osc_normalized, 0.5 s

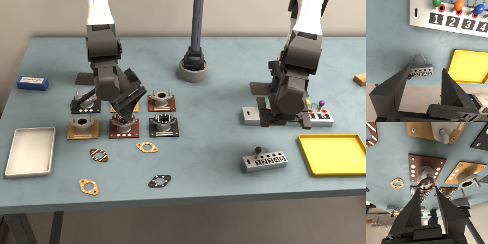R 291 -203 60, -20 43 -88, -88 -47 -3, 38. L 331 218 112, -4 2 -100, 2 100 2, 75. Camera 1092 -63 793, -73 3 -68, -2 100 6

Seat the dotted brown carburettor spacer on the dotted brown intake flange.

[0.003, -0.001, -0.067, 0.009, 0.083, 0.005, 0.24, 0.000, 0.000, 0.000, 0.000, 0.000, 0.000, -1.00]
